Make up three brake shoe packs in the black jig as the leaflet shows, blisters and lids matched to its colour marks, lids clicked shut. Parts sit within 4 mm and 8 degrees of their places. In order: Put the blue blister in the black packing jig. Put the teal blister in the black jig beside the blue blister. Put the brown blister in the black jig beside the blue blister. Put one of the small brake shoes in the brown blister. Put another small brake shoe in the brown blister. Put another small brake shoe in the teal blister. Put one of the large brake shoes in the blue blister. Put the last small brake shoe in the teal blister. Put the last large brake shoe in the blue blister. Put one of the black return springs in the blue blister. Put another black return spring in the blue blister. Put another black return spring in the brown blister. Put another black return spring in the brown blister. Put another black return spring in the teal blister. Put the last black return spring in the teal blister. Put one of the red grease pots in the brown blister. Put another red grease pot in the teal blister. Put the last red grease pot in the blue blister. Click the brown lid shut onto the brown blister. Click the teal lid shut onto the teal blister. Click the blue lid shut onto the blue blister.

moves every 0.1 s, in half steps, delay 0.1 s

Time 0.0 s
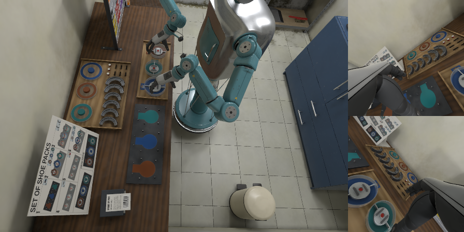C565 R501743470500600500403500478096t515488623i521606624m504606625e507696547 L509726392500600500597500522096t515512623i521394624m504394625e581709353

hold
B502503503
B506510512
B512520524
B518530536
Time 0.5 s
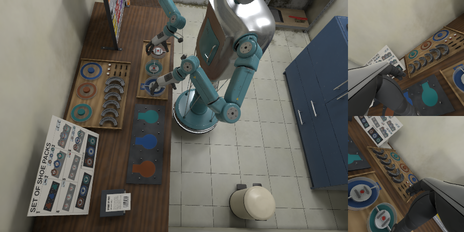C565 R500743462500600500403500474096t515488623i521606624m504606625e503696538 L511726385500600500597500526096t515512623i521394624m504394625e585709347

B523539545
B527546553
B530551559
B531554563
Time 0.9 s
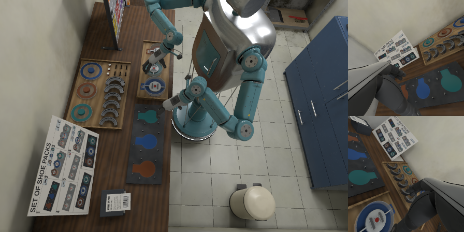C565 R498743423500600500409500459096t515488623i521606624m504606625e488696499 L520726349500600500591500541096t515512623i521394624m504394625e600709324

B531555564
B530555563
B529552560
B527546554
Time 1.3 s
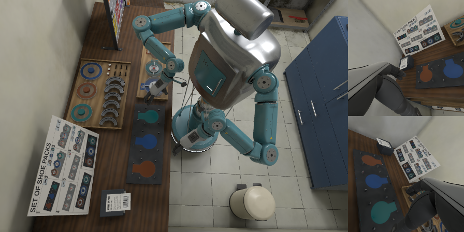C565 R503743382500600500417500444096t515488623i521606624m504606625e481696462 L538726312500600500583500556096t515512623i521394624m504394625e617709304

B523540547
B518532538
B513522527
B508512515
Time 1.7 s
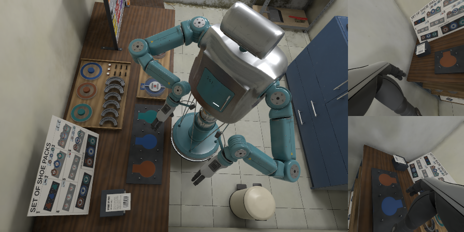C565 R512743348500600500426500433096t515488623i521606624m504606625e479696418 L557726284500600500574500567096t515512623i521394624m504394625e640709286

hold
hold
hold
hold
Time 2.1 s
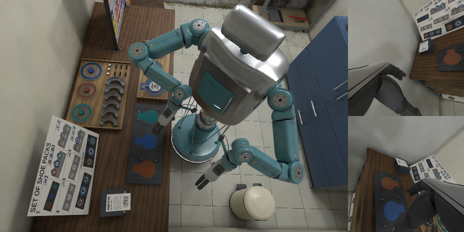C565 R512743347500600500427500432096t515488623i521606624m504606625e479696416 L558726284500600500573500568096t515512623i521394624m504394625e641709286

hold
hold
hold
hold
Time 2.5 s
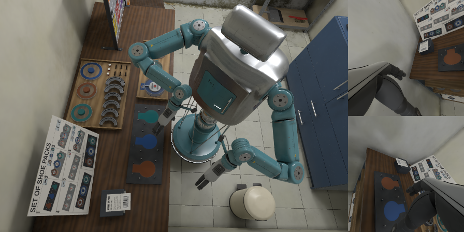C565 R513743347500600500427500432096t515488623i521606624m504606625e479696417 L558726284500600500573500568096t515512623i521394624m504394625e641709286

Ri499500500m500496500
Ri497500500m500476497
Ri496500500m501449480
Ri495500500m502445456
Rm502465456
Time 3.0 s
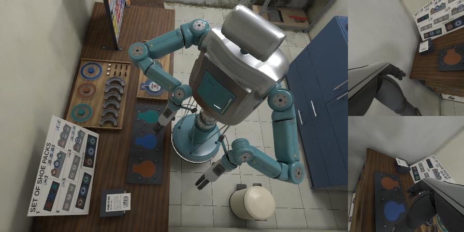C565 R513743347500600500427500432090t515488623i519606624m504580621e479696417 L558726284500600500573500568096t515512623i521394624m504394625e641709285

Rm501487472
hold
Rm500498495
hold
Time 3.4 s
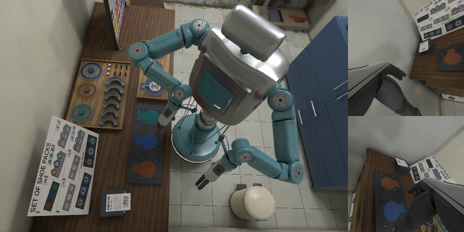C565 R513743347500600500427500432072t515488623i515605624m506544578e479696417 L558726284500600500573500568096t515512623i521394624m504394625e641709285

hold
Rm500500499
R498502504500498500500t500503501i500492502
R491506515500492500500t500505502
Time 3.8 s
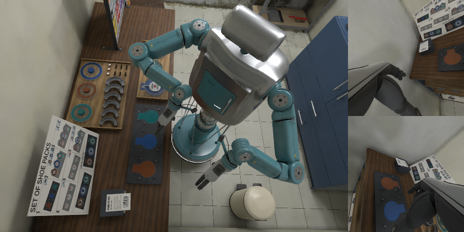C565 R513743347500600500427500432071t515488623i515605624m506543575e479696417 L558726284500600500573500568096t515512623i521394624m504394625e641709285

R478512530500482500500t500504501i500494501
R458522556500466500500t500504501
R444532577500452500500t500503501i500498501
R439536594499444498500t500508502i500492502m500500498
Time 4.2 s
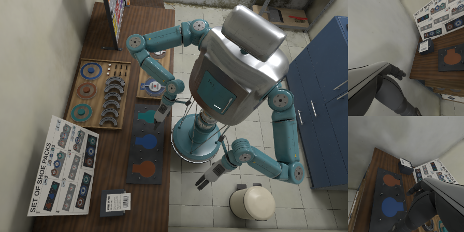C565 R506747356500600500441500419063t515493624i515598625m506543575e476695429 L558726283500600500573500568096t515512623i521394624m504394625e641709286

R441538600499440498500t500501500i500499500m500500499e513466674
R450540604500440500500t500505501i500494500m500500499
R460538604502442499500t500512501i500489500m500500497
R472534596502446499500t500518502i501482501
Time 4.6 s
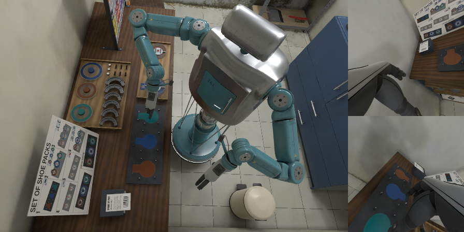C565 R493757380500600501486501401051t515500626i515589626m506543573e479688472 L558726284500600500573500568096t515512623i521394624m504394625e641709286

R480532585499452498500t500496498i500508499m500500502
R488530581500454500500m500500503
R495530583500454500500
R500532587500452500500
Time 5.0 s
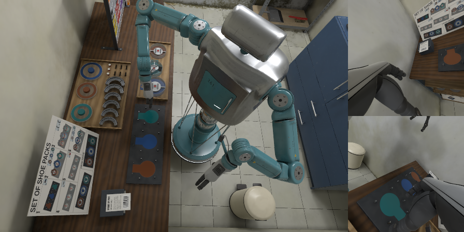C565 R490762396500600500516500401055t515499625i515595626m506543574e485685484 L558726284500600500573500568096t515512623i521394624m504394625e641709286

R509534595500448500500
R519536605500442500500i500501500
R527536609500442500500
R531536603500444500500
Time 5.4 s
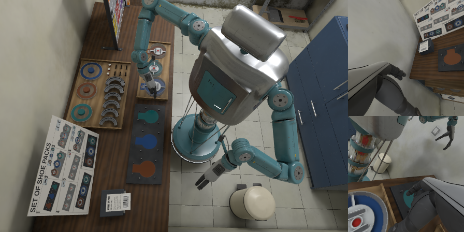C565 R493771421500600500557500418059t515496624i515598626m506544574e494683495 L558726284500600500573500568096t515512623i521394624m504394625e641709285

R526528581502454499500
R518518555502468499500
R510510528502484499500
R503504510
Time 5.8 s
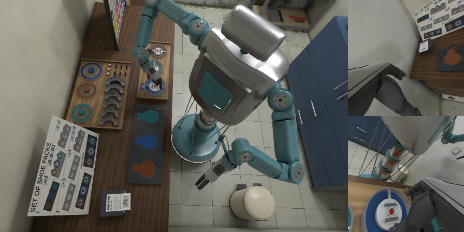C565 R497775433500600499574499433059t515496624i515598626m506544574e497682497 L558726284500600500573500568096t515512623i521394624m504394625e641709285

R501502502501498502500
hold
hold
R500512500
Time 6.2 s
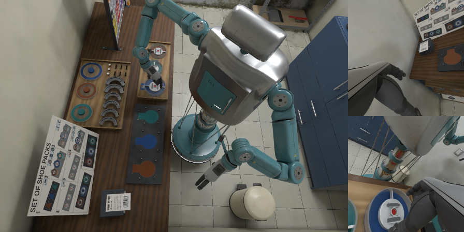C565 R498775434500600500575500434059t515496624i515598626m506544574e497682498 L558726284500600500573500568096t515512623i521394624m504394625e641709285

R500528500
R502538499
R500542500500502500500
R500540500
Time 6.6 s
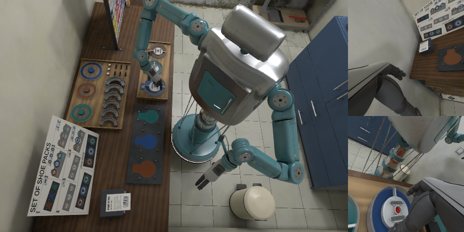C565 R498783434500600500575500434059t515496624i515598626m506544574e493684494 L558726284500600500573500568096t515512623i521394624m504394625e641709285

R500532500
R500518500
hold
hold
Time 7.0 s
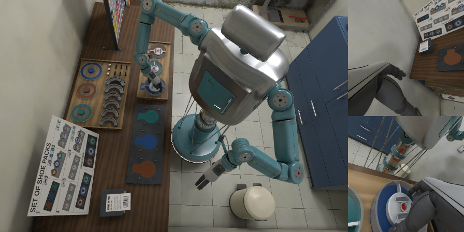C565 R498787434500600500575500434059t515496624i515598626m506544574e492686492 L558726284500600500573500568096t515512623i521394624m504394625e641709285

Rt500504500i500498500
Rt500507500i500496500
Ri500496500
Rt500506500i500496500
Rt500506500i500496500
Rt500501500i500496500
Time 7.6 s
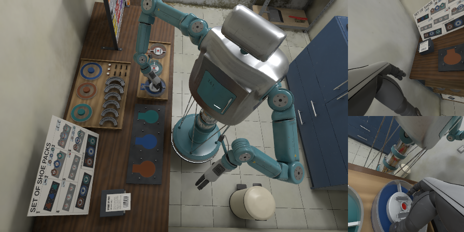C565 R498787434500600500575500434050t516504624i515593625m506544574e492686492 L558726284500600500573500568096t515512623i521394624m504394625e641709285

Rt500504500i500498500
Rt500508501i500494501m500500498
Rt500512500i500491501m500500497
Rt500510500m500500497
Rt500510500i500490501m500500497
Rm500500497
Rm500500497
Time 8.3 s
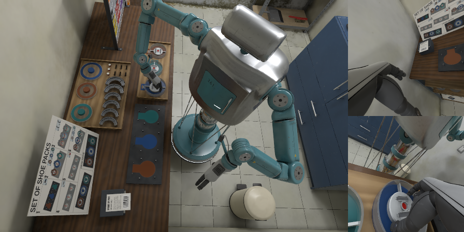C565 R498787434500600500575500434047t515506624i515593626m506544571e492686492 L558726284500600500573500568096t515512623i521394624m504394625e641709285

R500496500m500500497
R500482500
R499462496m500500497
R499440473
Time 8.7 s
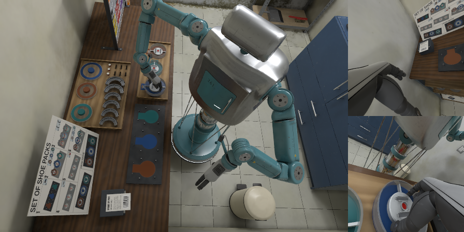C565 R498784434500600500575500434046t515506624i515592626m506544567e493685494 L558726284500600500573500568096t515512623i521394624m504394625e641709285

R496428447m500500497
R494444413
R492470387
R492486374m500501499
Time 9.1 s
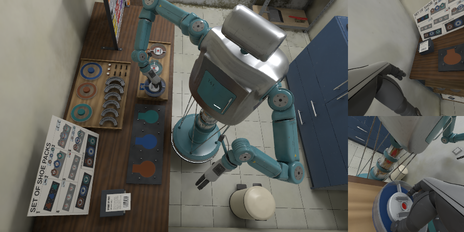C565 R497773423500600500575500434046t515507624i515591626m506544564e492684492 L558726284500600500573500568096t515512623i521394624m504394625e641709285

R492492371500498500500
R493494373e447520394
R493496373e455514388
R491500372e466516386
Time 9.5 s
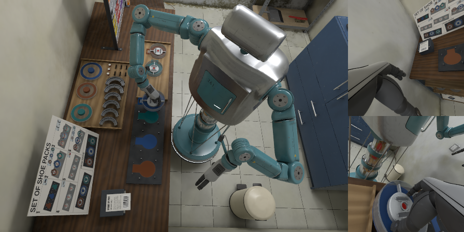C565 R496770392500600501576501435046t515507624i515591626m506545563e477691465 L558726284500600500573500568096t515512623i521394624m504394625e641709285

R491502372e478518385
R493504373e488520382
R493508373e500522380
R492510377e511522384
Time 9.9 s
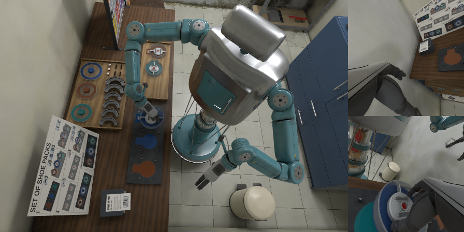C565 R494771364500600501576500435046t515507624i515591626m506545563e475695439 L558726284500600500573500568096t515512623i521394624m504394625e641709285

R493512388e520522393
R494510415e521518417
R496506447
R497502474
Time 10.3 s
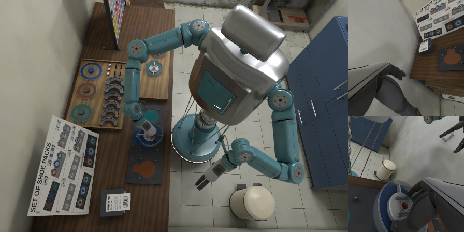C565 R493773344500600501576500435045t515507624i515591626m506545563e478698423 L558726284500600500573500568096t515512623i521394624m504394625e641709286

hold
hold
hold
hold
hold
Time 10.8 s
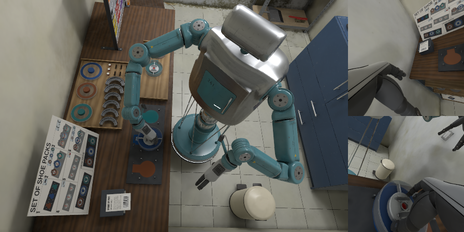C565 R493773341500600500575500434045t515507624i515591626m506545563e479699419 L558726284500600500573500568096t515512623i521394624m504394625e641709286

R498502501
hold
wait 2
R498510501
R495524504
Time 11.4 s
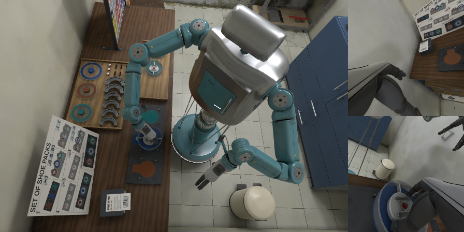C565 R493773341500600500575500434045t515507624i515591626m506545563e479699420 L558726284500600500573500568096t515512623i521394624m504394625e641709286

R494534502502502499500
R494538502
R496536501
R497530500
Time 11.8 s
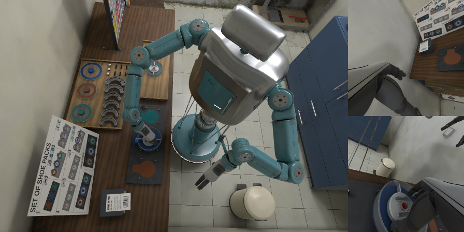C565 R492781342501600501575500434045t515507624i515591626m506545563e482705418 L558726284500600500573500568096t515512623i521394624m504394625e641709286

R500522500
R500520500
R500512500
hold
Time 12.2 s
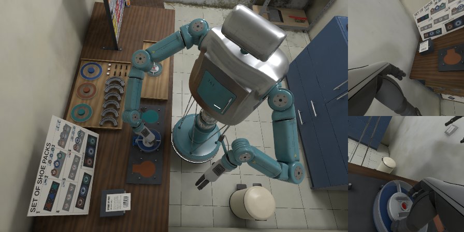C565 R491785341500600501575500434045t515507624i515591626m506545563e483707417 L558726284500600500573500568096t515512623i521394624m504394625e641709286

R500500500
hold
Rt501506500i501494500
Rt500502500i500498500
Rt500499500i500501500
Ri500501500
Rt500498500i500502500
Rt500497500i500502500
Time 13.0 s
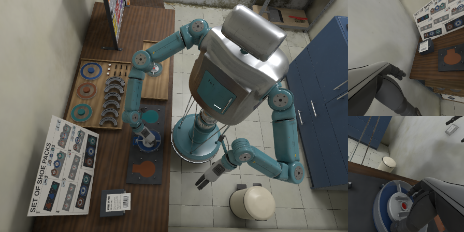C565 R492786341500600501575500434048t515506624i515592626m506545563e483707417 L558726284500600500573500568096t515512623i521394624m504394625e641709286

Rt500497500i500503500
hold
Rt500495500m500499505
Rm500500506
R500498500t500496500i500499500m500500506
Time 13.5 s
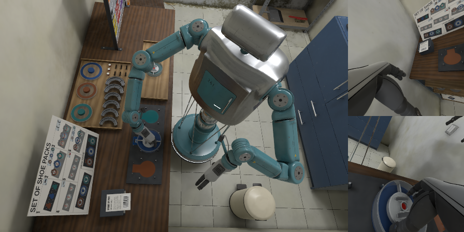C565 R492786341500600501575500434054t515501625i515596626m506544565e483707417 L558726284500600500573500568096t515512623i521394624m504394625e641709286

R500482500m500500506
R501464504t500503500m500499506e484470515
R508444527500502500500t500501500i500501500e471456541
R519436554t500505501i500497501m500500501e465448571
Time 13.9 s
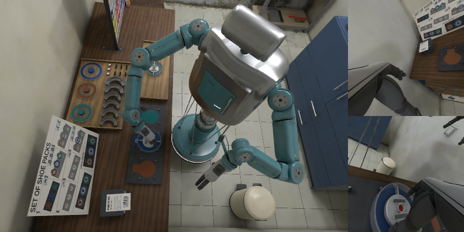C565 R492779344500600501574501433053t515500625i515595626m506543574e479702421 L558726283500600500573500568096t515512623i521394624m504394625e641709286

R531452585499504498500t500501500i500499500m500500501e468454594
R540476609499506498500t500502500i500497500
R542486617500506500500i500499499
R542490620502504499500t500499500i500502500
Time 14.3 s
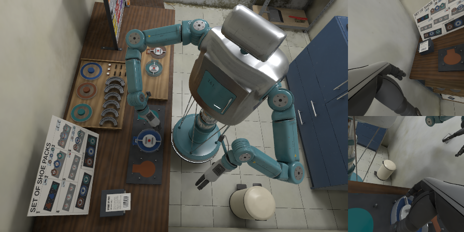C565 R499772362500600500572500431050t515502625i515592626m506543575e475695437 L558726284500600500573500568096t515512623i521394624m504394625e641709286

R536490619502504499500t500504500i500497500m500500498
R530494622502504499500t500500499i500499500m500500499e519476615
R522496625502506499500t500502500i500497500e532474618
R517498624502506499500t500506500i500494500m500500498
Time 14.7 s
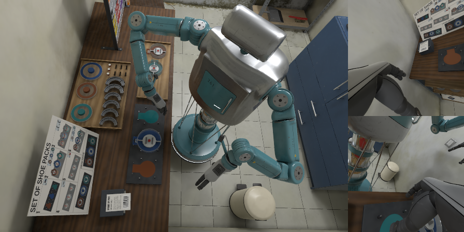C565 R506770388500600500570500428048t515504624i515591626m506543573e476690462 L558726284500600500573500568096t515512623i521394624m504394625e641709285

R510498625502504499500t500498500i500501500m500500501
R504502627502504499500
R497504625500504500500
R491506624500504500500t500498500
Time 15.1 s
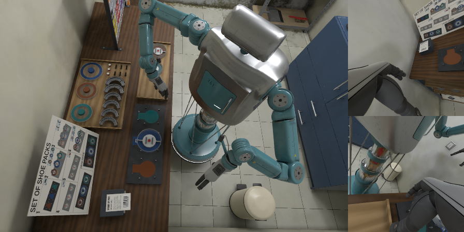C565 R507770415500600500566500425049t515503624i515591626m506543574e489685488 L558726284500600500573500568096t515512623i521394624m504394625e641709285

R484508625502506499500
R478510624502506499500
R472514622502504499500e573486547
R466516619501504502500
